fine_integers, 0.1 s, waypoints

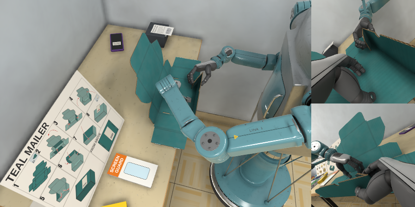R 419 -108 822, 0 97 -26, 100 0 0, 27, tips 16 34 121, 20 75 124, 4 77 123. L 514 -5 797, 0 -1 -100, 0 100 -1, 57, tips 15 -13 123, 21 -85 125, 4 -86 125. Base. Camera 427 672 1630, 15 -60 -79, -97 -25 0
41864,-10779,82165,-13993,-13980,-10756,2718,1595,3364,12115,2024,7454,12411,408,7711,12350,51426,-451,79681,55,31394,-142,5733,1544,-1295,12348,2075,-8463,12518,408,-8593,12477,0,0,0

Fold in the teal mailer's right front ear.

41850,-10816,82137,-13864,-13889,-10837,6986,1495,564,12415,2125,9454,12511,408,8711,12550,51272,-233,78895,44,31379,-144,6209,1564,-879,12391,2083,-8506,12528,408,-8634,12489,-1,30,-3
